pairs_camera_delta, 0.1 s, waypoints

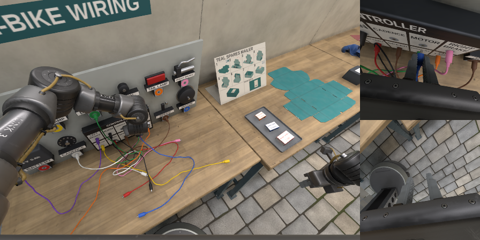R 489 245 624, -1 54 84, 99 -8 6, 28. L -225 44 825, -29 11 95, 88 -36 31, 13. Base. Head 0 52. Camera 1594, 0 -62 -78

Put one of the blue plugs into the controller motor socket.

R: position x=+0 y=+0 z=+0 rotation rx=+0.2 ry=-0.1 rz=+0.4 | L: position x=-3 y=-7 z=+6 rotation rx=-0.3 ry=-0.2 rz=-0.6 grip=-13 | base forward=+0 left=+0 turn_left=+0.0 | head pan=-0.8 tilt=+0.3
